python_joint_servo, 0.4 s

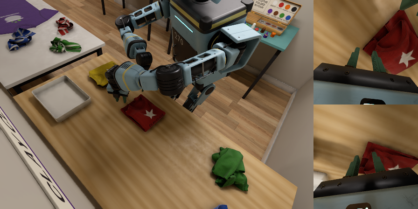R joints 83 16 -95 110 -123 84 43, 361 4 80, 14 6 -99, -80 60 -7, 36. L joints 103 13 -114 77 100 -66 -66, 495 56 83, -9 -3 -100, -79 61 5, 35. Torso joints 483. Base. Camera 644 679 844, -34 -53 -78, -90 43 10
right.servo_j([1.451, 0.285, -1.665, 1.920, -2.142, 1.465, 0.748])
right.gripper.move(0.036)
left.servo_j([1.802, 0.224, -1.997, 1.336, 1.739, -1.150, -1.157])
left.gripper.move(0.035)
torso.move(0.483)
base.move(0.000, 0.000, 0.000)

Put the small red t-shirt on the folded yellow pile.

right.servo_j([1.485, 0.249, -1.702, 1.905, -2.109, 1.438, 0.518])
right.gripper.move(0.038)
left.servo_j([1.803, 0.256, -1.998, 1.357, 1.744, -1.154, -0.910])
left.gripper.move(0.038)
